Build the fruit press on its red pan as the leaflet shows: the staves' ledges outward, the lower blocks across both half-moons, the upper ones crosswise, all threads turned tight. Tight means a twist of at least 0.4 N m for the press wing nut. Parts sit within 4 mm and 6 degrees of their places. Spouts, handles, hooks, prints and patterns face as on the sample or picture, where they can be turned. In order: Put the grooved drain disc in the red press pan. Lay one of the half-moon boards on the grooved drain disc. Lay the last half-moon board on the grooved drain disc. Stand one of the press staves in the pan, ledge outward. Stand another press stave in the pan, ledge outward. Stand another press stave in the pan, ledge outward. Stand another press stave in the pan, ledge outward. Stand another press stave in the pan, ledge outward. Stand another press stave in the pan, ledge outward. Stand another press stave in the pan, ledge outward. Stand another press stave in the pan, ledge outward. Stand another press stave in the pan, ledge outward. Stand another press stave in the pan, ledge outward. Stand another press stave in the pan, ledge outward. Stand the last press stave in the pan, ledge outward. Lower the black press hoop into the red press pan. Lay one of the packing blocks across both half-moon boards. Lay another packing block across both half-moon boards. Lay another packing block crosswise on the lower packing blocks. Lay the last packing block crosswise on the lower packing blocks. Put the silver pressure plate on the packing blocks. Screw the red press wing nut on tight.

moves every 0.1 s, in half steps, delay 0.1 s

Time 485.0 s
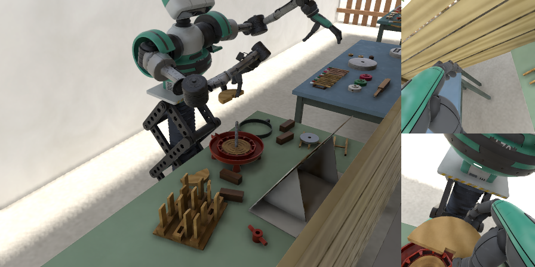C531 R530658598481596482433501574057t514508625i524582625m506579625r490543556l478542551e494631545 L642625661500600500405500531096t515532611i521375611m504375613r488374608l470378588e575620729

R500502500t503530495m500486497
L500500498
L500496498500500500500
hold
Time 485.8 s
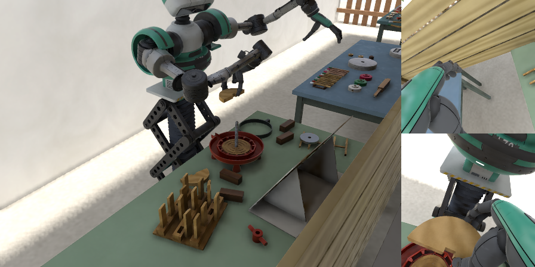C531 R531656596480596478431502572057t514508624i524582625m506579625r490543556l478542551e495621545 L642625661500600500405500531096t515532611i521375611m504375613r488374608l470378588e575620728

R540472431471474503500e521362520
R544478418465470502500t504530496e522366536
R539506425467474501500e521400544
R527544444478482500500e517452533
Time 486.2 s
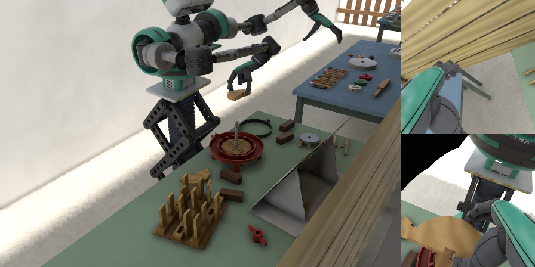C531 R540652580484588456418513556057t515508624i524582625m506579625r490543556l478542551e500596551 L642625661500600500405500531096t515532611i521375611m504375613r488374608l470378588e575620728

R507578481494496499500e513510510
R487588518510508500500e502540490
R470584548520518499500e493552479
R459572566527522498500e484548473
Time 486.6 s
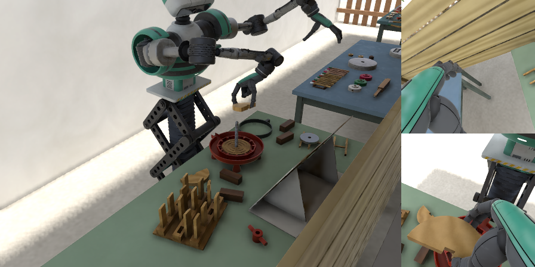C531 R541665577485587453417515554057t515508625i524582625m506578625r490543556l478542551e501599552 L643625661500600500405500532096t515532611i521375611m504375613r488374608l470378588e575621728

R455566576531526497500e479546470
R455564576531526497500e475554470
R466578557527522496500
R480594533519516497500
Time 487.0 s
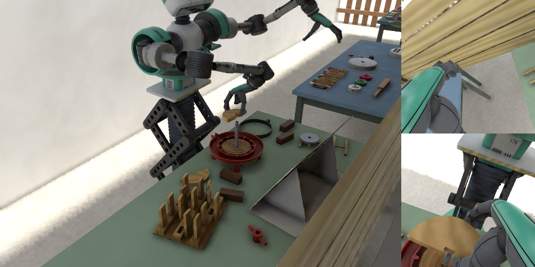C531 R531682594479595476429502571057t515508625i524582625m506578625r490543556l478542551e497613545 L642625661500600500405500531096t515532611i521375611m504375613r488374608l470378588e575621728

R492598515511510498500
R497592506e501550508
R500572502e508534513
R500550500
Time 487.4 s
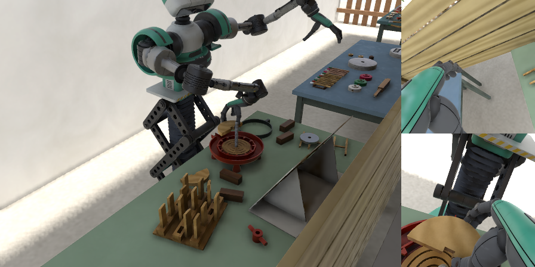C531 R529702597479596484434498575057t515508625i524582625m506578625r490543556l478542551e497624547 L642625661500600500405500531096t515532611i521375611m504375613r488374608l470378588e575620728

R500526500
R500510500
hold
hold
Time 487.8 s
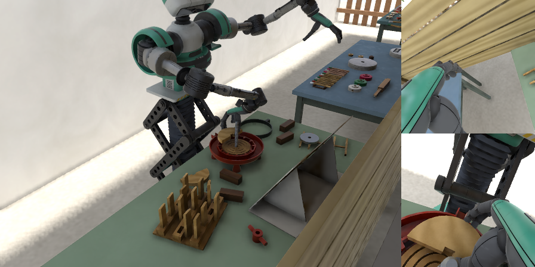C531 R529707597479596484434498575057t515508625i524582625m506578625r490543556l478542551e497626547 L642625661500600500405500531096t515532611i521375611m504375613r488374608l470378588e575620728

hold
hold
Rt501530495
R498496500
hold
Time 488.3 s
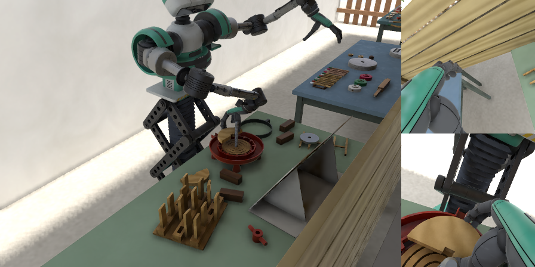C531 R529707597479596484434499575057t515508625i524582625m506578625r490543556l478542551e497626547 L642625661500600500405500531096t515532611i521375611m504375613r488374608l470378588e575620728

R500498500
hold
hold
R505506493
R510512485500502502500
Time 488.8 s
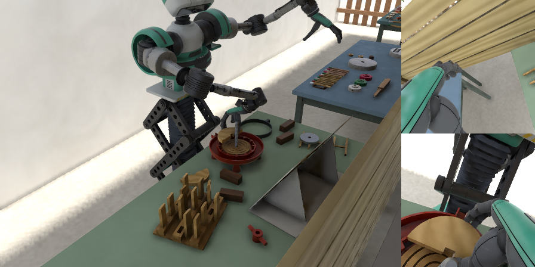C531 R529707597479596484434499575057t515508624i524582625m506579625r490543556l478542551e497626547 L642625661500600500405500531096t515532611i521375611m504375613r488374608l470378588e575620728

R515518480
R515520480500502502500
R513520484500502502500
R508520487
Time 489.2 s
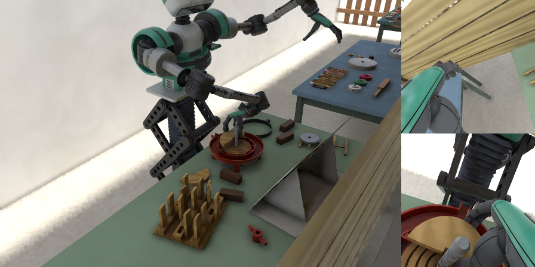C531 R532711593478596484435497576057t514508624i524582625m506579625r490543556l478542551e498629549 L642625661500600500405500531096t515532611i521375611m504375613r488374608l470378588e575620728

R505518493
R503518496
hold
hold
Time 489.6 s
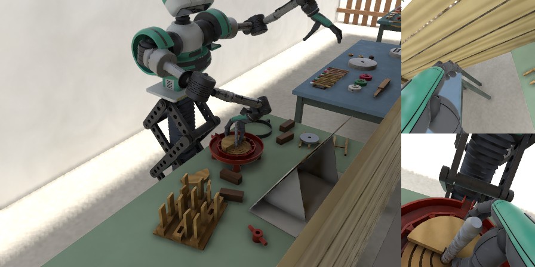C531 R533715592477596484435497576057t514508624i524582625m507578625r490543556l478542551e498631550 L642625661500600500405500531096t515532611i521375611m504375613r488374608l470378588e575620728

R500500502
hold
Rt502523498i499488499m500490498
Rt501508500i499496500m500496500
Rt500499500i500501500m500501500
Rt500499500i500502500
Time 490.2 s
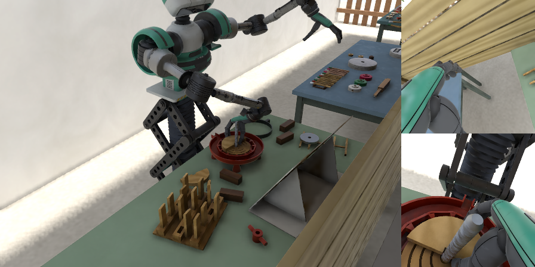C531 R533715592477596484435497576059t515506625i524582625m507578625r490543556l478542551e499631550 L642625661500600500405500531096t515532611i521375611m504375613r488374608l470378588e575620728

Rt500499500i500502500m500503500
Rt500499500i500503500m500504500
Rt500496500i500506500m500509500r500499501l500499501
Rt500495500i500506500m500515500r500499502l500499504
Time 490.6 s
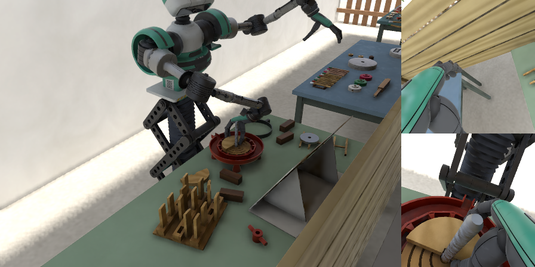C531 R533715592477596484435497576063t515504624i524585625m507579625r490543556l478541551e499631550 L642625661500600500405500531096t515532611i521375611m504375613r488374608l470378588e575620728

Rt500497500m500517500r500498506l500499503
Rt500501500m499515500r500499504l501499506
Rm499512501l501499504
Rm499512501r500498503l501499504
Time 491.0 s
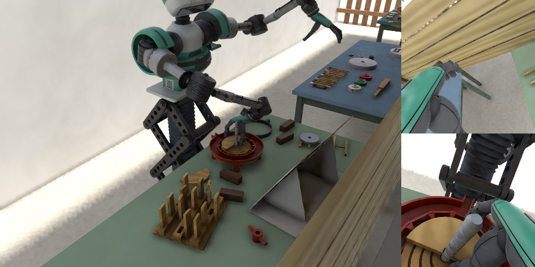C531 R534714592477596484435497576073t515502624i524590626m506589624r490541561l479540557e499631550 L642625661500600500405500531096t515532611i521375611m504375613r488374608l470378588e575620728

Rr500498503l500500502
Rr500499503
Rm499512501l500500501
R497502504r500501501
R499494506r500501501
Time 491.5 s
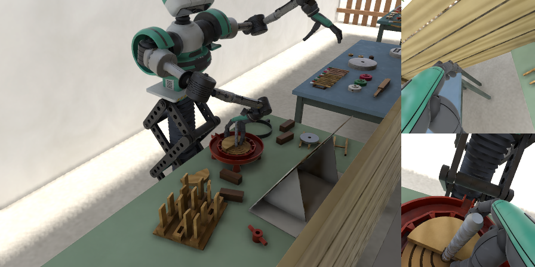C531 R534714591477596484435497576073t515502624i524590626m506590625r490539564l478539559e499631550 L642625661500600500405500531096t515532611i521375611m504375613r488374608l470378588e575620728

R501482508r500501501e504484499
R502464511m500506500r500500501
R507448507m501493500
R505442505m501491500
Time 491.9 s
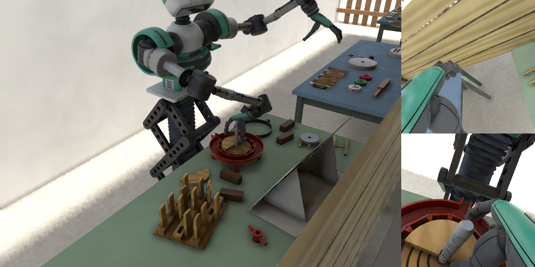C531 R534709593477596484435498576078t515502624i524590625m506600626r490540566l479539560e499627550 L642625661500600500405500531096t515532611i521375611m504375613r488374608l470378588e575621728

R500446502
R498458500m500497500
R500470500e501480496
R500484500m500499500
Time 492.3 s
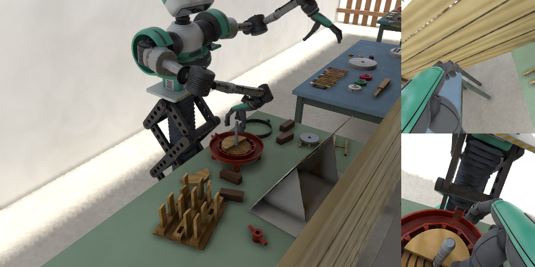C531 R535699593478596484435498576074t515502624i524590625m506592626r490540566l479539560e498622548 L642625661500600500405500531096t515532611i521375611m504375613r488374608l470378588e575621728

hold
hold
hold
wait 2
Rt500499500i499503500m499494499
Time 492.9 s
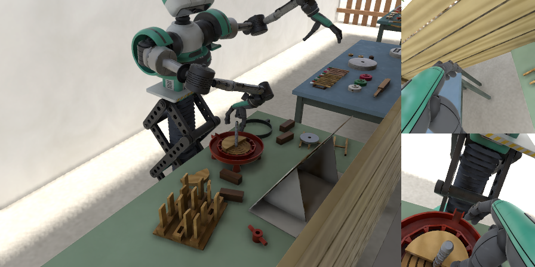C531 R535698593477596484435497576073t515502624i524590625m506591626r490540566l479539560e498622547 L642625661500600500405500531096t515532611i521375611m504375613r488374608l470378588e575621728

Rt500494500i496508500m499477491
Rt500489499i493512499m499457469
Rt500488498i493511498m500461455
hold
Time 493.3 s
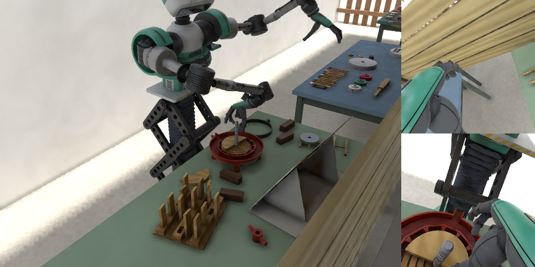C531 R535698593477596484435497576068t515492624i517603625m505549596r490540566l479539560e498622547 L642625661500600500405500531096t515532611i521375611m504375613r488374608l470378588e575621728

Rt501495499i498503499
Rm501498493
Rt500499500m501500495
R500498500t500508502i500492502
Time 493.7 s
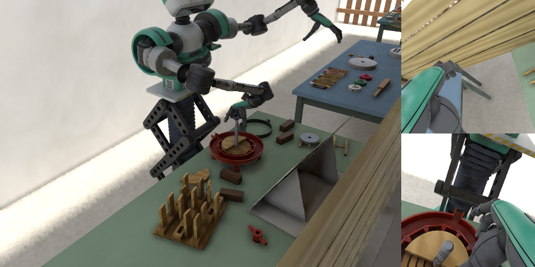C531 R535698593477596484435497576072t515487623i515606624m506543576r490540566l479539560e498622547 L642625661500600500405500531096t515532611i521375611m504375613r488374608l470378588e575621728

R498484498t500510503i500490503
R496468497t500518503i500483503m500500497r500501498l500500498
R495442493t500503500i500497500m499500500r499500500l501500500
R491424490500502500500t500508501i500492501m500500499r500500499l500500499e483458481
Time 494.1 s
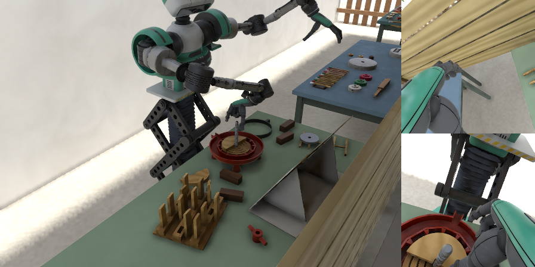C531 R534692593478596484435498576050t515502626i515591627m506543573r490540565l479539559e497619546 L642625661500600500405500531096t515532611i521375611m504375613r488374608l470378588e575621728

R480416474t500494499i500505499m500500501r500500501l500500501e468452471
R466426458500504500500t500497499m500500501r500500501e453458462
R451472439500506500500e438478456
R441522428500508500500
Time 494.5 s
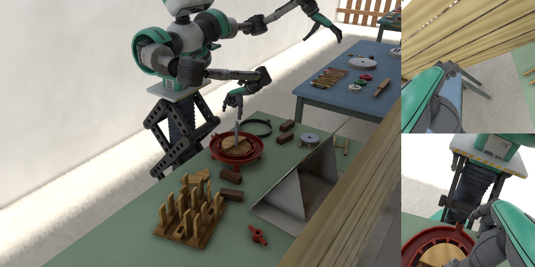C531 R528678585478596484437498578056t515498625i515595626m506543574r490540566l478539560e487611538 L642625661500600500405500532096t515532611i521375611m504375613r488374608l470378588e575620728

R438556423500506500500
R441568426498506500500
R444574430498506500500e445522477
R448576435500506500500e448520481
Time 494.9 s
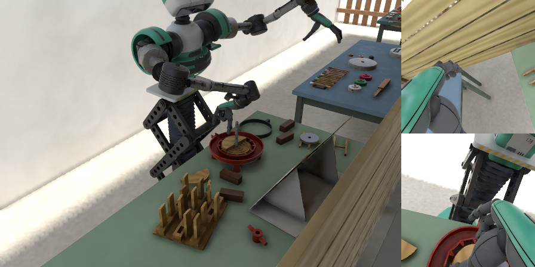C531 R517690571478596485440499580057t515498624i515596626m506543574r490540566l478539560e476614532 L642625661500600500405500531096t515532611i521375611m504375613r488374608l470378588e575620728

R450578435500504500500e456524487
R449580437498504500500e457528489
R449580437498506498500e459528491
R449580437e462526494
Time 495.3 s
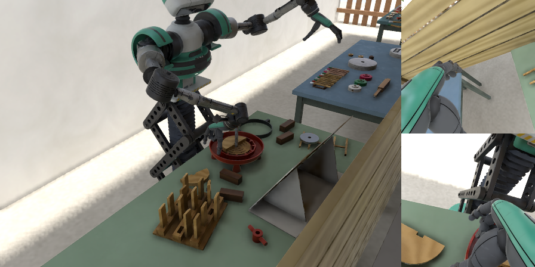C531 R506706558477596485443499582057t515498624i515596626m506543574r490540566l478539560e466619529 L642625661500600500405500531096t515532611i521375611m504375613r488374608l470378588e575620728

R455572442500504498500e470524497
R459562451498504500500e478522498
R472548463498504500500e486518500
R480532474e490512500
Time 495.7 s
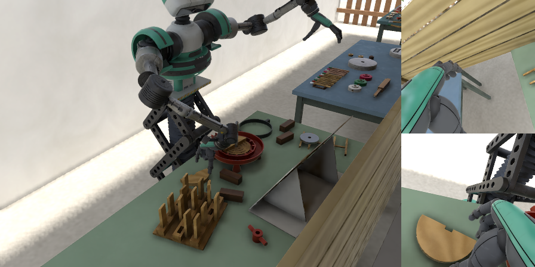C531 R496722546477596486447499585057t515498624i515596626m506543574r490540566l478539560e459626528 L642625661500600500405500532096t515532611i521375611m504375613r488374608l470378588e575621728

R492514487e496504501
hold
R500500502
hold
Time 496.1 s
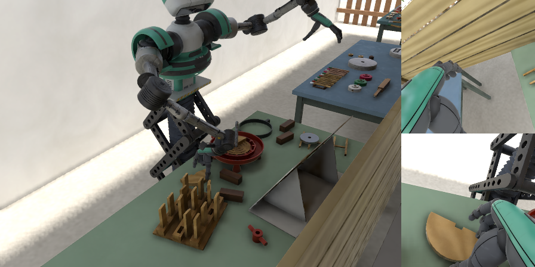C531 R495724544477596486447500585057t515498624i515596626m506543574r490540566l478539560e459626528 L642625661500600500405500531096t515532611i521375611m504375613r488374608l470378588e575620728

hold
hold
R502512500500500498500
R502526500
R500532500500500498500
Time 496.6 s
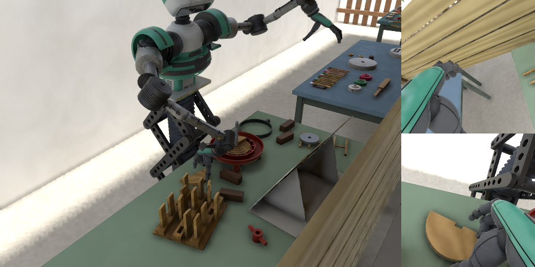C531 R495726545478597486447500585057t515498624i515596626m506543574r490540566l478539560e460628529 L642625661500600500405500531096t515532611i521375611m504375613r488374608l470378588e575620728

R500530500
R502518500
hold
hold
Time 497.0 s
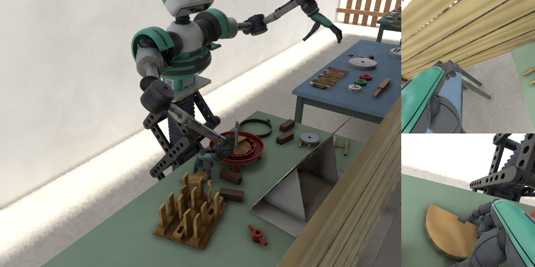C531 R496731545479597486447500585057t515498624i515596626m506543574r490540566l478539560e461630530 L642625661500600500405500531096t515532611i521375611m504375613r488374608l470378588e575620728

hold
R498500500t500505500i500497500
hold
Rt500505500i500497500
Rt499505500i499497500
Rt499505500
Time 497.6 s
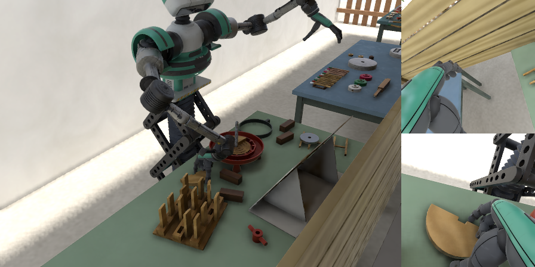C531 R495731545479597486447500585049t515504624i515592626m506543574r490540566l478539560e461630530 L642625661500600500405500531096t515532611i521375611m504375613r488374608l470378588e575620728

Rt500505500i500497500
Rt500504500
Rt500504500i500498500
Rt500504500i500497500
Rt500504500
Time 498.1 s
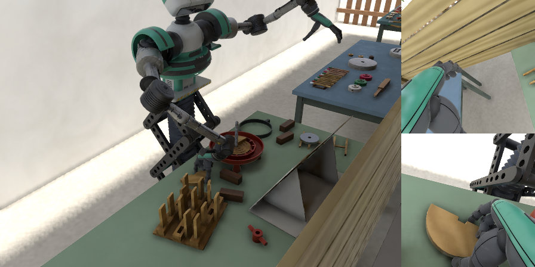C531 R495731545479597486447500585041t515509624i515589626m506543574r490540566l478539560e461630530 L642625661500600500405500531096t515532611i521375611m504375613r488374608l470378588e575620728

Rt500503500i500497500
Rt500503500
Rt501513499i501487500m500500497r500501498l501500498
Rt502523497i502477498r500500497
Rt502525496i502475497m500500497l501500497
Rt502526495i502474496m500500497r500500497
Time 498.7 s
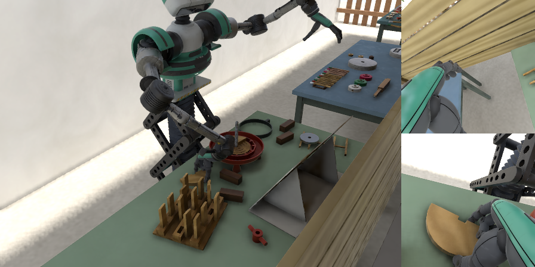C531 R495731545479597486447500585037t515513624i515586626m506544572r490540564l479539558e461630530 L642625661500600500405500531096t515532611i521375611m504375613r488374608l470378588e575620728

Rm500500497r500500497l501500497
Rt502526495m500500497r500500497
Rm500500497r500500497l500500498
Rm500500497r500501497l500500498
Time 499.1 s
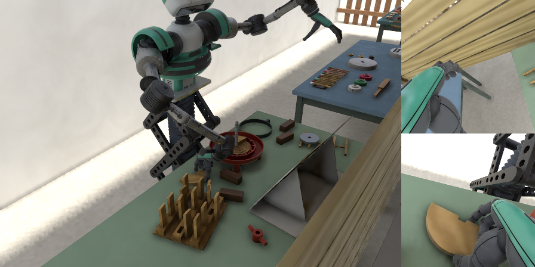C531 R495731545479597486447500585036t515513624i515586626m506544568r490540560l479539555e461630530 L642625661500600500405500531096t515532611i521375611m504375613r488374608l470378588e575620728

hold
R500490500m500500497r500501498l500501498
R500476500
R504454501
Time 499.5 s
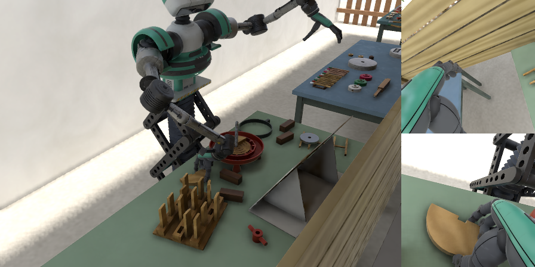C531 R495729545479597486447500585036t515513624i515586626m506544564r490541557l479540552e460629529 L642625661500600500405500531096t515532611i521375611m504375613r488374608l470378588e575620728

R507436505t501526495m500501499r499501499l500501499e487464490
R518422511500498500500
R535414520
R552410529502496500500r500501499l500501499
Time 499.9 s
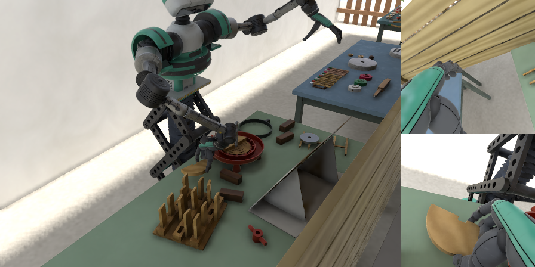C531 R499714547479597486446501584037t515513624i515586626m506545563r490542557l478541551e458622527 L642625661500600500405500531096t515532611i521375611m504375613r488374608l470378588e575621728

R561410534502494502500e538468504
R565414537500492502500e549466508
R569414538500494500500e551468510
R569416540500494500500e552472515
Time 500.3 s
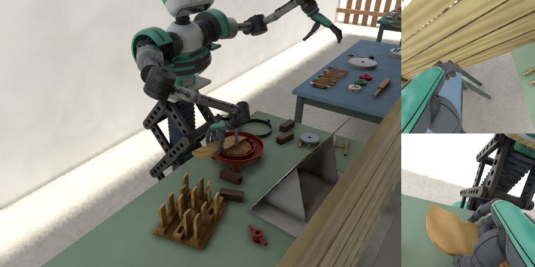C531 R511698553480597485442500582037t515513624i515586626m506545563r490542556l478542551e464617528 L642625661500600500405500531096t515532611i521375611m504375613r488374608l470378588e575621728

R569416538500494500500e558470520
R569418538500494500500
R571420540500494500500
R576440543500494500500
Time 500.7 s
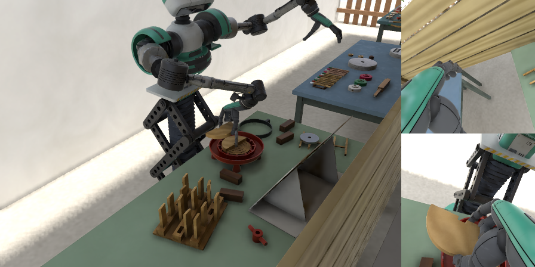C531 R527678562480597484439500579037t515513624i515586626m506545563r490543556l478542551e479609533 L642625661500600500405500531096t515532611i521375611m504375613r488374608l470378588e575620728

R587476549500492500500e587498551
R589516551500492500500e593516562
R583548548500492500500e588534569
R562576532500494500500e567546562
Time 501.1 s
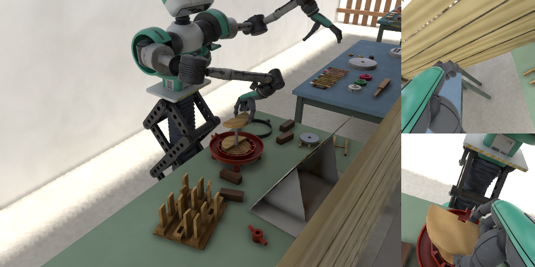C531 R545679572481597483434500576037t515513624i515586626m506545563r490543556l478542551e497612545 L642625661500600500405500531096t515532611i521375611m504375613r488374608l470378588e575621728

R532600515e539554545
R508606503e520556528
R498600498e511552522
R498580498
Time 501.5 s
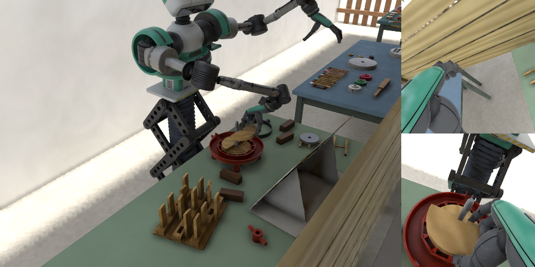C531 R549699574481597483433500575037t515513624i515586626m506545563r490543556l478542551e503623553 L642625661500600500405500531096t515532611i521375611m504375613r488374608l470378588e575621728

R500554500
R500530500
R500512500
hold
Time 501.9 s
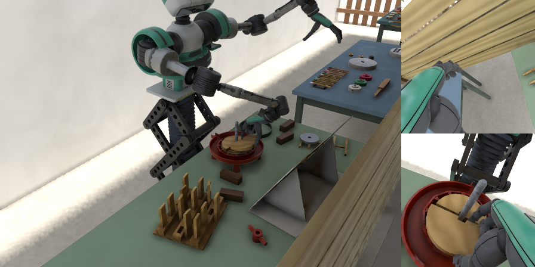C531 R550707574481597483433500575037t515513624i515586626m506545563r490543556l478542551e504628556 L642625661500600500405500531096t515532611i521375611m504375613r488374608l470378588e575620728

hold
R495502503502500502500
R492506509505500509500
R488512514510500516500
R487514516511500518500
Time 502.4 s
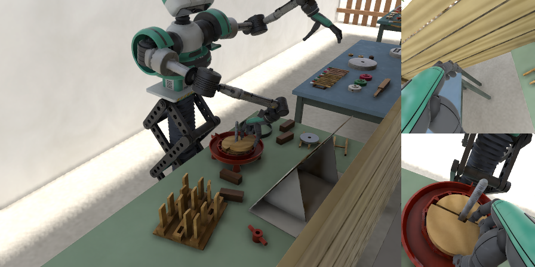C531 R548708575477596485433496575037t515513624i515586625m506545563r490543556l478542551e505631558 L642625661500600500405500531096t515532611i521375611m504375613r488374608l470378588e575620728

R488518514510500516500
R490518511508500511500
R493520507
R495518505
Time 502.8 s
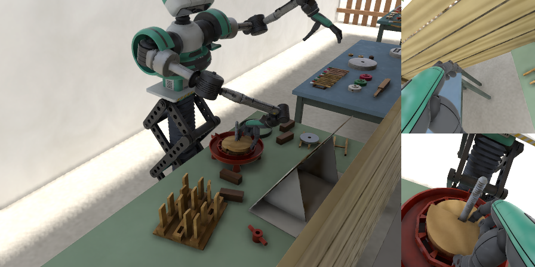C531 R546712578467594492435484574037t515513624i515586625m506545563r490543556l478542551e507636564 L642625661500600500405500531096t515532611i521375611m504375613r488374608l470378588e575620728

R498510502
R498508502
hold
hold
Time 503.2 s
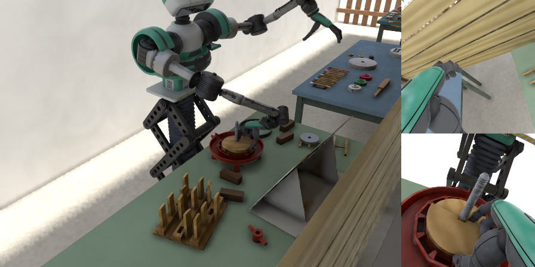C531 R546713578468594492435484574037t516513624i515586625m506545563r490543556l478542551e507636564 L642625661500600500405500531096t515532611i521375611m504375613r488374608l470378588e575620728

Rt500520497i501480498
Rt500507499i500493500
Rt500499500i500501500
Rt500498500
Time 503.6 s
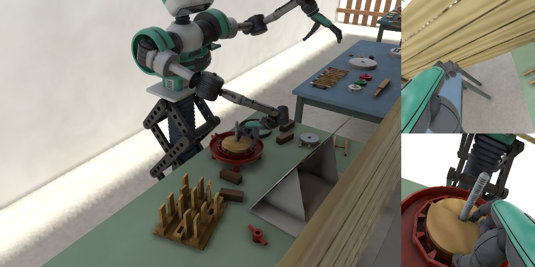C531 R546713578468594491434485574038t516513624i515587625m506545563r490543556l478542551e507636564 L642625661500600500405500531096t515532611i521375611m504375613r488374608l470378588e575620728

Rt500498500i501501500
Rt499497500i500501500
Rt499491500i500505500m500500502r500499502l500499501
Rt499487500i500506500m500499506r500497503
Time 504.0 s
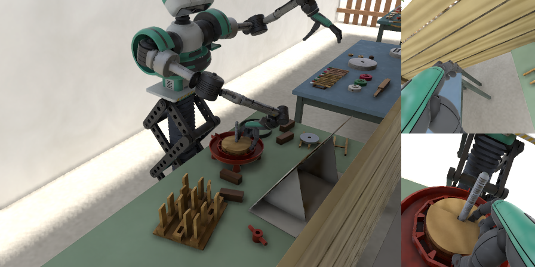C531 R546713578468594491434485574040t517512624i515590625m506545563r490542556l478542551e507636564 L642625661500600500405500531096t515532611i521375611m504375613r488374608l470378588e575620728

Rt498485500i500504500m500498507r500498506l501498505
Rt497485500i500499500m500499507r500499504l501499503
Rt497485499i500497500m500500505r500500503l501499506
Rt496486499i500497500r500500502
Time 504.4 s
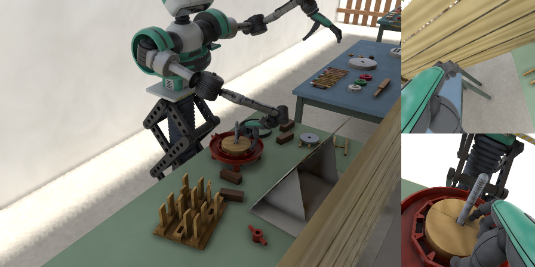C531 R545713579468594491434485574046t517507625i515593625m506543571r490540561l478540555e507636564 L642625662500600500405500531096t515532611i521375611m504375613r488374608l470378588e575620728

Rm500501502r500500502l500499504
Rt495488498r500500502l500500502
Rt495489498m500500501r500500502
R499506494r500500502
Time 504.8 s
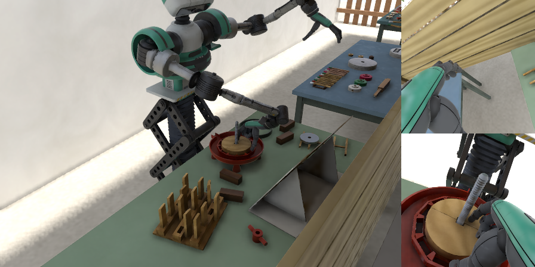C531 R545713579468594491434485574049t517503625i515591625m506544574r490540564l478539559e507636564 L642625662500600500405500531096t515532611i521375611m504375613r488374608l470378588e575620728

R505494495502500502500r500500502e499512506
R511480496t495489498e499510506
R512470498t496491498e500502502 L502500498
R510468500t502505500e502496500
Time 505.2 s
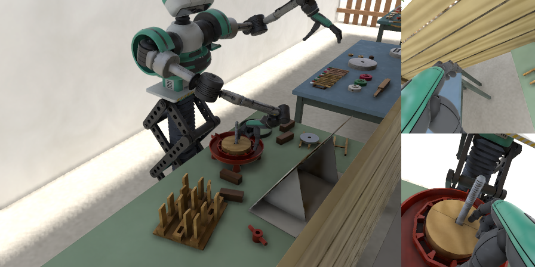C531 R547710578467594492435484574059t512493623i515591625m506543574r490540566l478539559e507637564 L643625661500600500405500532096t515532611i521375611m504375613r488374608l470378588e575620728

R506480501t503509501e502500502
hold
Rt501504501
hold
